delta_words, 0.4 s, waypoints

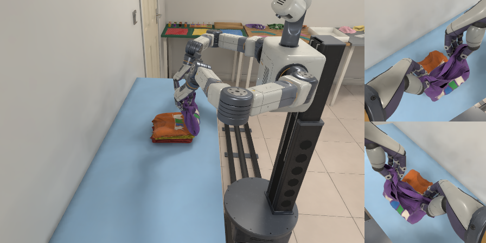R 20 607 1194, 27 94 -21, -94 21 -29, 5, tips 16 39 123, 21 58 124, 4 60 125, -13 55 121, -27 57 110. L 25 607 1071, 25 94 25, 96 -21 -19, 1, tips 16 -42 122, 21 -58 125, 4 -58 125, -13 -54 122, -27 -56 109. Base. Camera 816, 0 55 84, 100 -1 0

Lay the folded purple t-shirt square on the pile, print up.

R left 89 down 54 near 2 tipaway 1 cw 2 tipright 6 close 5t500504499i500498500m500500500r500500500l500500500 L left 88 down 55 near 3 ccw 3 tipright 7 close 1t501487495i499508497m500505498r500500500l500500500 B500500500
